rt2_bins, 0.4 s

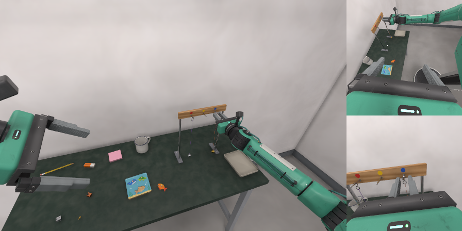R 741 -465 324, 100 -1 -2, -1 -100 5, 22. L 406 83 555, 17 -73 -66, -98 -5 -19, 110. Camera 140 -28 804, 79 -25 -57, -30 -95 0

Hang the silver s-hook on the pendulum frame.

0 100 128 127 129 148 128 205 128 128 128 128 128 128 0
